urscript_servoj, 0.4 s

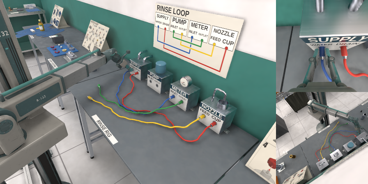R joints -99 88 164 162 -22 -51 34, -35 924 67, 19 65 -73, 96 -28 0, 16. Torso joints 619. Base. Camera 800 -62 726, -50 66 -56, 79 61 0
servoj([-1.7340, 1.5397, 0.164, 0.162, -0.3878, -0.8821, 0.5906])
rq_move(212)
set_torso([0.619])
set_base([0.000, 0.000, 0.0000])

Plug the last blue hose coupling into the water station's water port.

servoj([-1.7354, 1.5397, 0.163, 0.161, -0.3947, -0.8864, 0.6023])
rq_move(174)
set_base([0.000, 0.000, 0.0006])
